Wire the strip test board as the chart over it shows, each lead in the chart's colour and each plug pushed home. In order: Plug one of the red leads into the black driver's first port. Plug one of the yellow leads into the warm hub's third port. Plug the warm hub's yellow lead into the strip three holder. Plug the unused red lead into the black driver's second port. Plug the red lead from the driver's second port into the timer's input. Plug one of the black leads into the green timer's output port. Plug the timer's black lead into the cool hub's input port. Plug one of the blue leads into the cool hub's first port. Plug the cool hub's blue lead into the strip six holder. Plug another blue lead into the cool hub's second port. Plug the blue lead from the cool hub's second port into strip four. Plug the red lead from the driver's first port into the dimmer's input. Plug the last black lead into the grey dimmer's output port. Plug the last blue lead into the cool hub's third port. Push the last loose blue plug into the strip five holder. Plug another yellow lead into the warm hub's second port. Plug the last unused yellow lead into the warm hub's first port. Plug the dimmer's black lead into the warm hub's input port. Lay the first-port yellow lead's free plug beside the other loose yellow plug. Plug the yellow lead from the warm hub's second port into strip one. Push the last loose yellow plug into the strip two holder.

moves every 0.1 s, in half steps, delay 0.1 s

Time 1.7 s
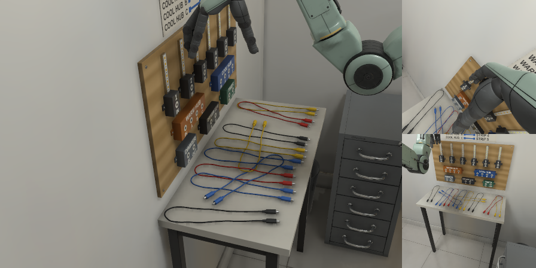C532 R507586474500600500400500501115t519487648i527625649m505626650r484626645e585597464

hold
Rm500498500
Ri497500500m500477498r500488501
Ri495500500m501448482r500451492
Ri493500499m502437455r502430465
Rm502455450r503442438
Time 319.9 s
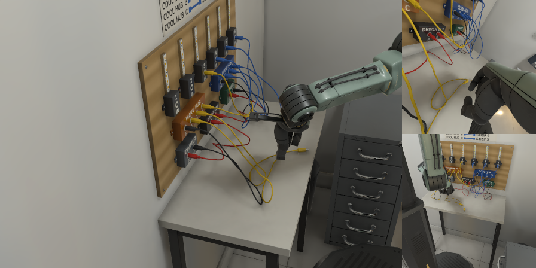C532 R546672494489599504528499596007t522537629i524575630m508552589r487548580e626601493

R520522558515552525500
R526530558514548519500
R525532550511540513500
R520530538511530509500
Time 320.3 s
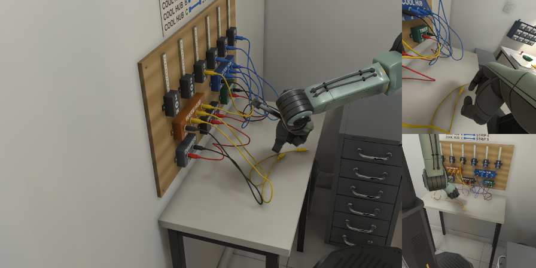C532 R549677508475595520563500577007t522537629i524575630m508552589r487548580e627601493

R515530525507520505500
R509530513504514504500
R505528508502510502500
R503526506500506500500
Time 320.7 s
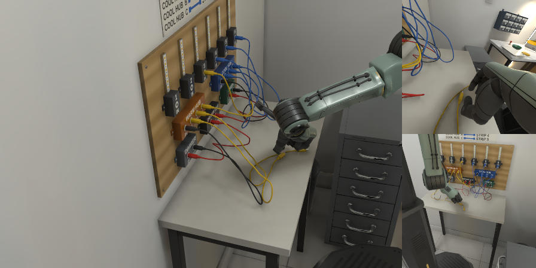C532 R553683514475592530576500565007t522537629i524575630m508552589r487548580e624601492

R502524504500504500500
R500520502
R500510502
R500502500
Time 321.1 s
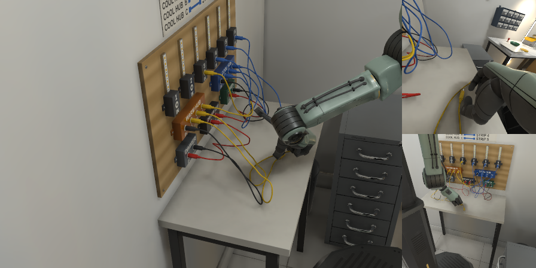C532 R553689515476592531578500562007t522537629i524575630m508552589r487548580e621601492

hold
hold
R500496500500496496500
R500490500497490492500
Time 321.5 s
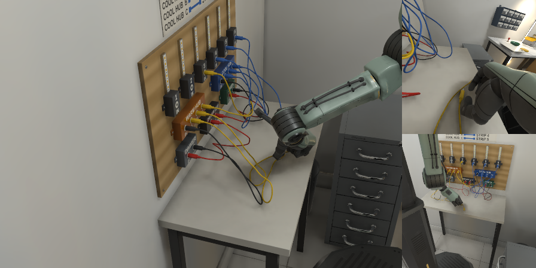C532 R553689515476592531578500563007t522537629i524575630m508552589r487548580e621601492

R502484502493482487500
R502480502490472481500
R502478502486464477500
R502478504483456476500
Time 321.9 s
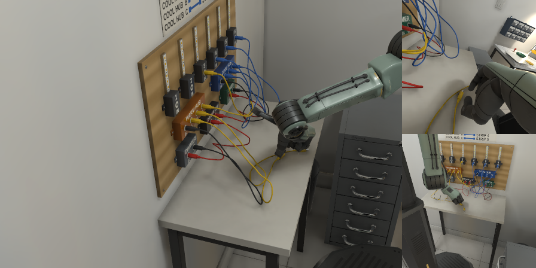C532 R554685515483596521566495575007t522537629i524575630m508552589r487548580e624601492

R503478506482450476500
R503480506481448474500
R505482508482448476500
R503482506480448478500
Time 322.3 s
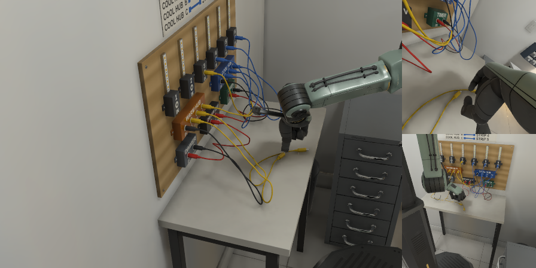C532 R555681516498600503532498595007t522537629i524575630m508552589r487548580e632601493

R503484506478448478500
R501486506478446480500
R503488506478446482500
R503488506478448484500
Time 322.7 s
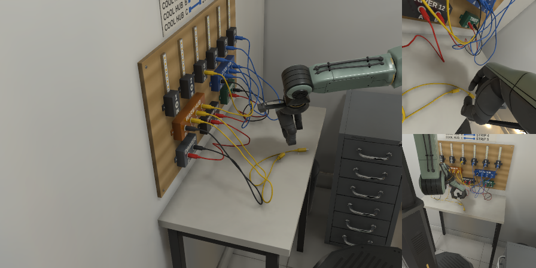C532 R556677516516598488493513599007t522537629i524575630m508552589r487548580e637601493

R505488506478448484500
R505488506479446486500
R503490506477446488500
R505492506477446488500
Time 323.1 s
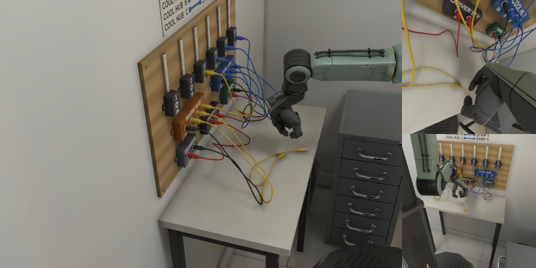C532 R558675517533592482458532585007t522537629i524575630m508552589r487548580e639600491

R505492508477446492500
R505494508477444494500
R507496505475444494500
R507496505475444494500
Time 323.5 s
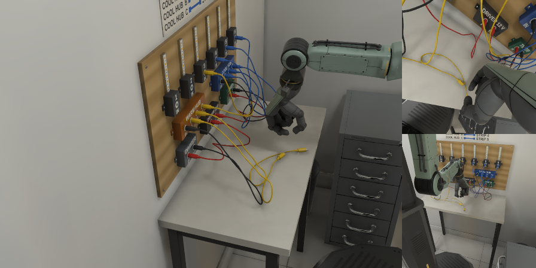C532 R559673519547587483430548553007t522537629i524575630m508552589r487548580e638601489

R507498505476444496500
R505500506476442500500
R507502505474440503500
R507502507472440503500
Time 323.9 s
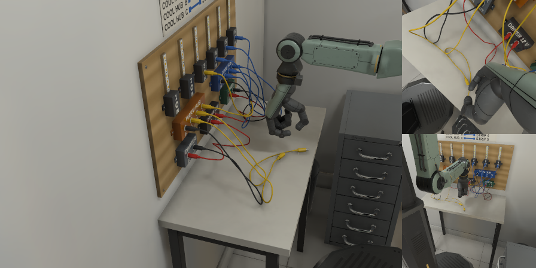C532 R561673520554583489417555508007t522537629i524575630m508552589r487548580e632601489

R507504507472438503500
R507508507470436505500
R507512507469434507500
R507512507469434509500
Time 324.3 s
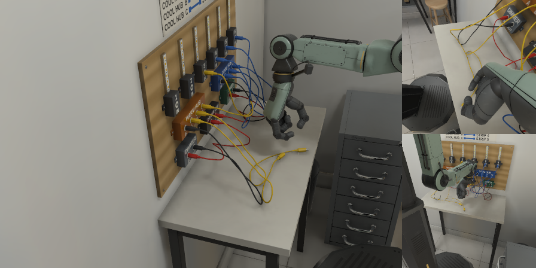C532 R563674522555584497424549457007t522537629i524575630m508552589r487548580e625601493

R505516508469432509500
R505520508469430509500
R503522508469434509500
R501524508469436509500
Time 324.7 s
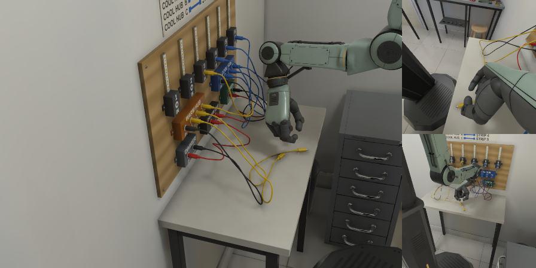C532 R564678524548588504456528415007t522537629i524575630m508552589r487548580e615600501

R499526506473440509500
R497528506477446508500
R496528504481454508500
R494524505486462505500
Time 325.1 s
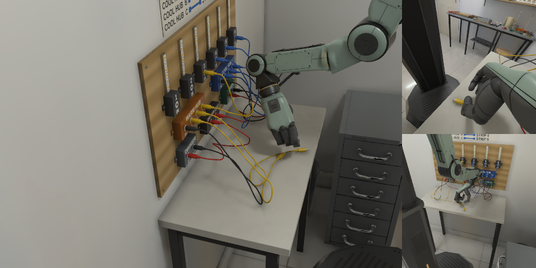C532 R563685525540592505496507400007t522537629i524575630m508552589r487548580e603597508

R496520502490472505500
R498516502494482505500
R498510500496490502500
hold
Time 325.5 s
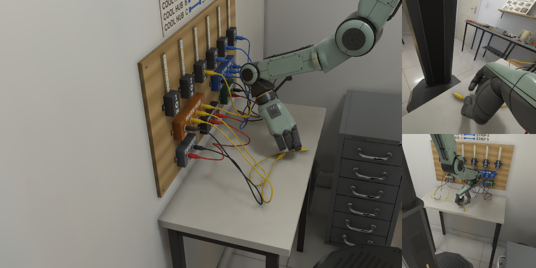C532 R562689526536593506515501401007t522537629i524575630m508552589r487548580e596595512

hold
hold
R510506503502502500500
R519514506504502500500
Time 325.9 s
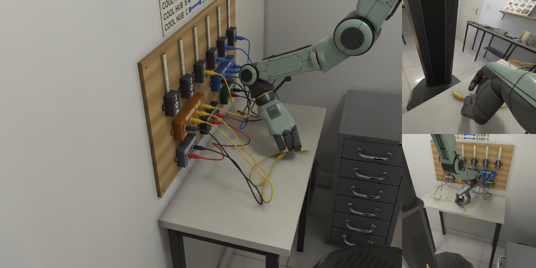C532 R562689526536593506516500401007t522537629i524575630m508552589r487548580e595594512

R523522510504502502500
R521526510504502502500
R515524505
R506520501502500500500
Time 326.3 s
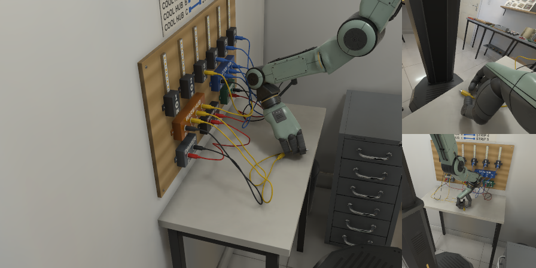C532 R567694528535593508514503401007t522537629i524575630m508552589r487548580e597595512

R501510506502496500500
R499502510500494500500
R499502508500496502500
R500506502t500501500i500498500
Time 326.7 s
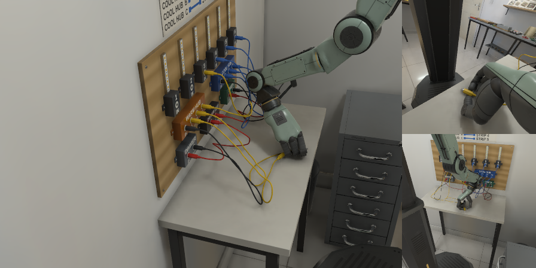C532 R567696529535593509517503402007t522537629i524575630m508552589r487548580e595594514

Rt500501499
R500504500t500505498i500495498m500500498r500501498
Rt501509496i501492496m500500496r500500496
Rt501513495i502489495
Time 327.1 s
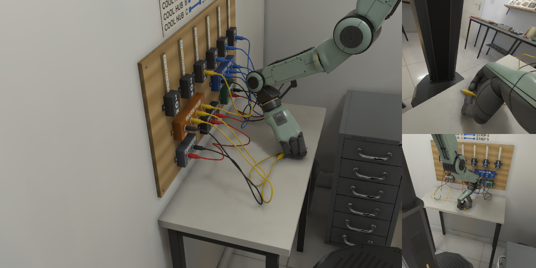C532 R567697529535593510517504402002t523541627i524571629m508552588r487549579e595594514

Rt502517492i503485493m500500496r500500496
Rt501512494i502489495m500500496r500500497
Rt501509496i501491496m500500496r500500497
Rt501505498i500494498m500500496r500501497
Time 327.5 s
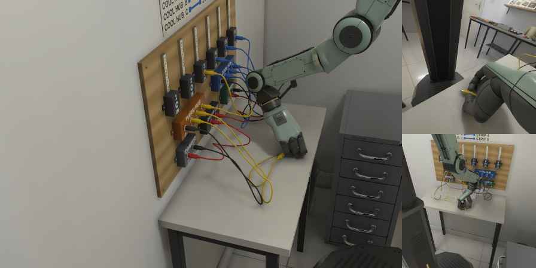C532 R567697529535593510517504402000t523544627i525569629m508552582r487548574e595594514

Rm500500496r500501497
R500500500t501508496i501492496r500501497
R500494500t501510495i501490495m500501497r500501497
R500486500i502491495
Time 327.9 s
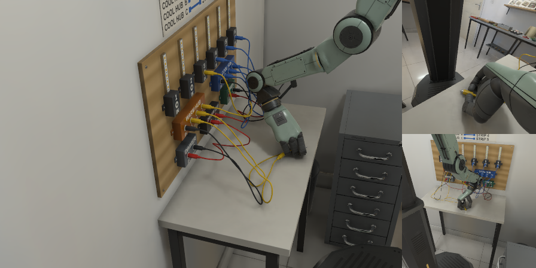C532 R567697529535593510517504402000t523544627i525569629m508552578r487550570e595594514

R500476500t501506497i501494497m500501498r500501498
R500470500r500502498
R500474498t501507497i501493497
R500482500500500498500t502509496i502491496r500501500
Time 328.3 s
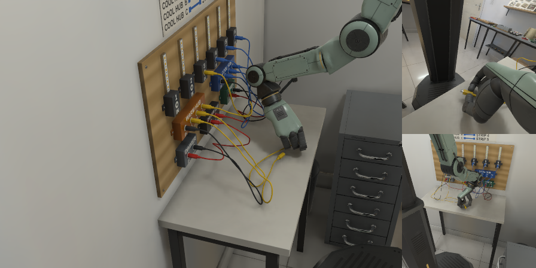C532 R567691529534593510517504402000t522544627i525569629m508554576r486552567e598596511

R500490500t501508496i501492496
Rt501506497i501494496
hold
hold
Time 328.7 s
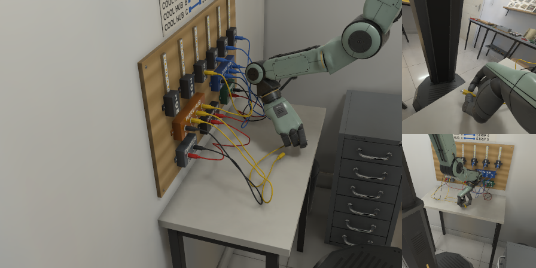C532 R567689529535593510517504402000t523544627i525569629m508554575r486552567e600596511

R500492498500506500500
R500482496500514500500t501507498i502492497
R497474490504524500500
R492466483506534497500
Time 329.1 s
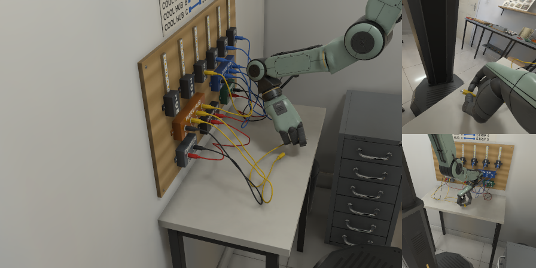C532 R567687528536593508510504401000t523544628i525569630m508554575r486552567e601597510

R487460475508546497500t501509496i501491495
R481458468512554495500t501511494i501489493
R476456462515560492500t502513493i502487492
R470454457517564492500t502515492i503485491
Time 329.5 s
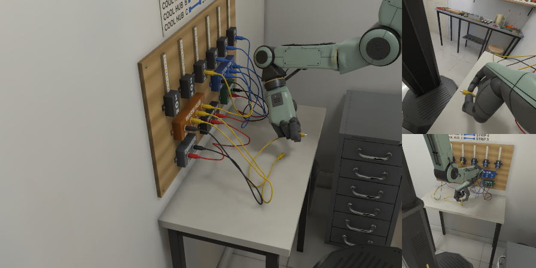C532 R563678522540592501474513404000t523544628i524569630m508554575r486552567e609599505

R467456455517564492500t502517491i503484490
R465458455515562492500t502519490i503482488
R463460455516560494500
R463460455516560494500
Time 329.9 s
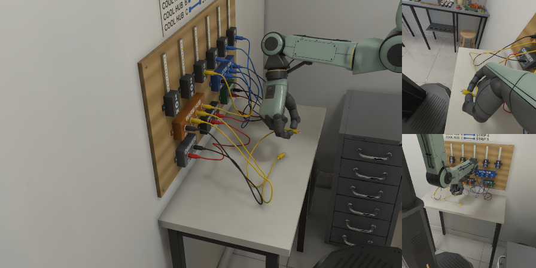C532 R556668512544589493435527429000t523545628i525569630m508554575r486552567e619601497

R463460455514560495500
R461462456512558495500
R460462458510556495500
R460462458508556497500
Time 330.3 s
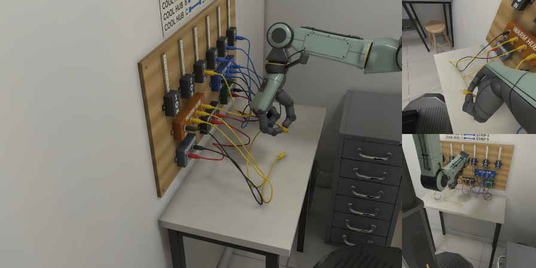C532 R548659502543589483413536467000t522545628i524569630m508554575r486552567e626601492

R458462460508556499500
R460464462506556499500
R460464464506556499500
R456464464504556500500
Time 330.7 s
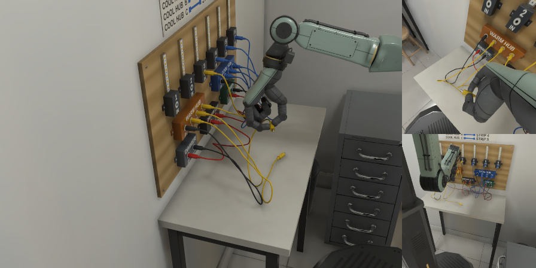C532 R538651493535589472408539509000t522545628i524569630m508554575r486552567e630601492

R454464464502556502500
R453464469502558504500
R451464469502558504500
R447464471500560502500
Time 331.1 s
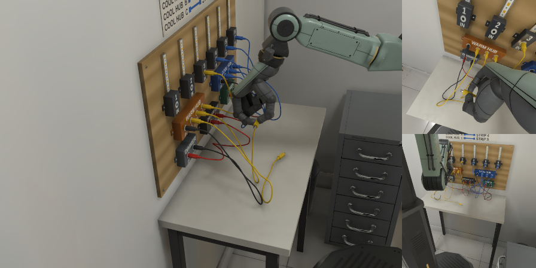C532 R529644486521590463418537543000t522545628i524569630m508554575r486552567e627601493

R445466473498562502500
R443468475498564502500
R442468478496566502500
R440466482496568504500
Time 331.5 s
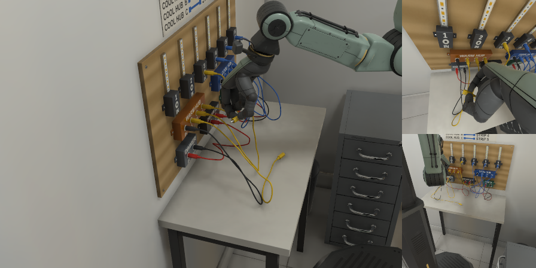C532 R514635479497590457451536580000t522545628i524569630m508554575r486552567e617601492

R440468484494570503500
R440472484494570503500
R441476488494568503500
R445478491492562503500
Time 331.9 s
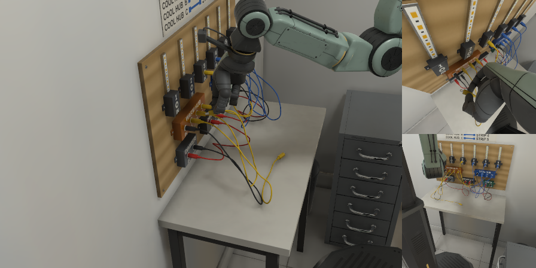C532 R500629475473588462497539592000t522545628i524569630m508554575r486552567e601598487

R451484495492552503500
R458490498492544503500
R470494501494532503500
R482496502496518502500
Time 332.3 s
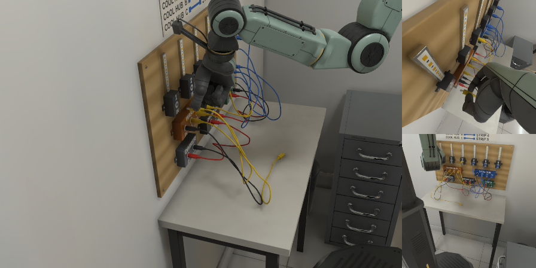C532 R489625475458586470531544584000t522545628i524569630m508554575r486552567e587593483

R492498503496508500500
Rt502513493i503485490
R500500500500500500500t502509496i503488493m500501498r500500499
Rt501506498i500491494m500501499
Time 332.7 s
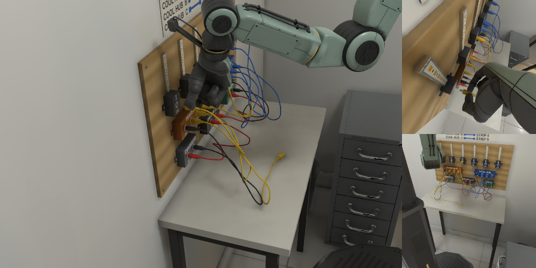C532 R487625475456585471536546581000t523545628i528569630m508554575r486552567e584592483

Rt501507497i498491494
Rm500500501
hold
hold
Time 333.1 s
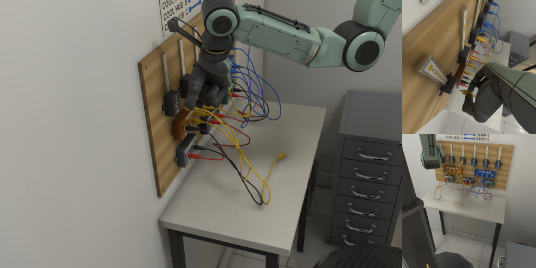C532 R487625475456585471536546581000t523544628i525568630m508555575r486552566e584592483

R494498505500502500500
R491496507
R490496505502502502500
R492496505
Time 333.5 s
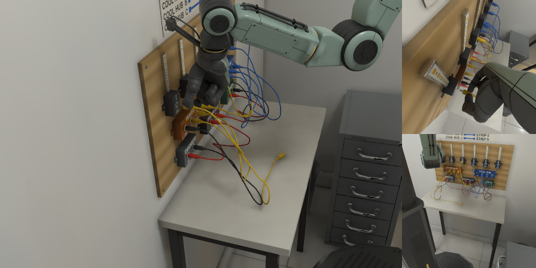C532 R486625476455585472536546581000t523544628i525568630m508555575r486552566e583591483

R492498503
R490498505
R488498505
R486500505
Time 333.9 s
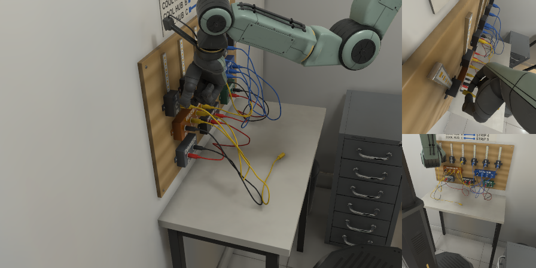C532 R484624477455585473536545581000t523544628i525568630m508555575r486552566e582591483

R486500505
R486498505t502509496i502489493r500500501
R486500505t503511495i502487492
R484500506t504513494i503486491
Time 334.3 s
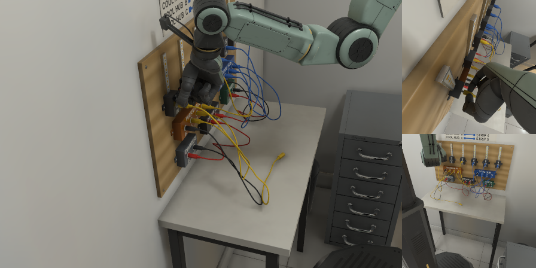C532 R482624478455585473536545581000t521544628i525569630m508555575r486552567e580590483

R484500506t504515492i503484489
R482498506t505517491i501481486
R482494502i496481486
R486496501t509517491
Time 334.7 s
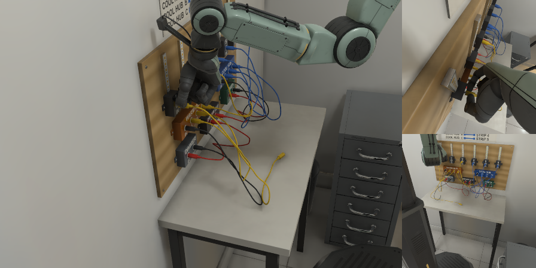C532 R480625478455585473537545581000t518545628i526569630m508555575r486552567e579589483

Ri503481487
hold
hold
R496500502
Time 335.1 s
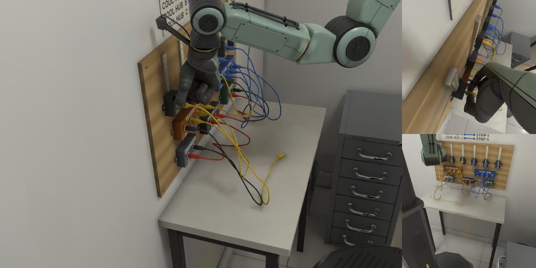C532 R480624478455585473536545581000t519545627i525569630m508555575r486552567e578589483

R500500500
R500500500500500504500
R500500500503500508500
R498500502
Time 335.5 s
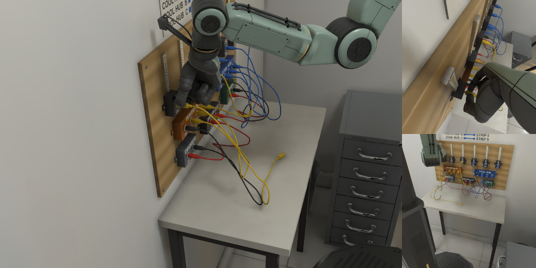C532 R480624478453584473535546582000t520545628i525569630m508555575r486552567e580590483

R496500502500500502500
R494500503
R490500505
R488500505
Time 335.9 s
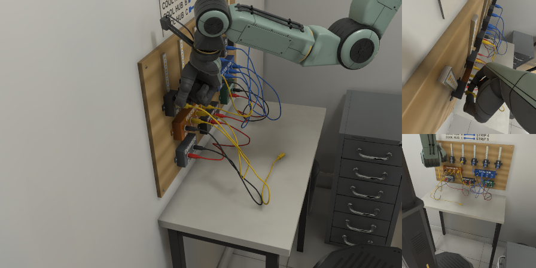C532 R480625478452584474535546582000t520545627i525569630m508555575r486552567e581590483

R486498505
R484498506t509517491
R484500506
R484500506
